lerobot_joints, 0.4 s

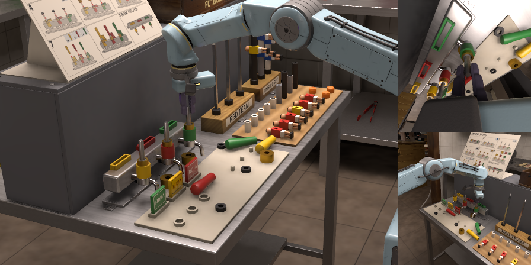R joints 8 65 -5 43 -21 85 5, 755 -114 142, 0 -1 -100, -65 -76 1, 11. Torso joints 575. Base. Camera 8 1260 741, 42 -82 -39, -89 -44 -4
{"j1.pos": 7.7, "j2.pos": 65.3, "j3.pos": -4.6, "j4.pos": 43.4, "j5.pos": -20.6, "j6.pos": 84.6, "j7.pos": 5.0, "grip.pos": 15, "t1.pos": 575.4, "forward.pos": 0.0, "left.pos": 0.0, "turn_left.pos": 0.0}

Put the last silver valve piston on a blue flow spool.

{"j1.pos": 7.7, "j2.pos": 65.3, "j3.pos": -4.6, "j4.pos": 43.4, "j5.pos": -20.6, "j6.pos": 84.6, "j7.pos": 5.0, "grip.pos": 47, "t1.pos": 575.4, "forward.pos": 0.0, "left.pos": -0.2, "turn_left.pos": 0.0}
